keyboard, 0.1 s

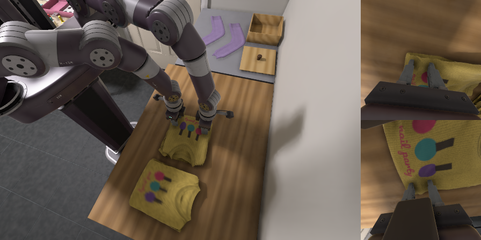R -69 706 393, -1 100 1, -33 0 -94, 36. L 70 706 344, 1 100 -1, -30 0 -95, 36. Base. Camera 728, -6 87 48, 100 7 0

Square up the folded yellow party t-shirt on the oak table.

R> f1 s1 x6 L> a1 s1 x7
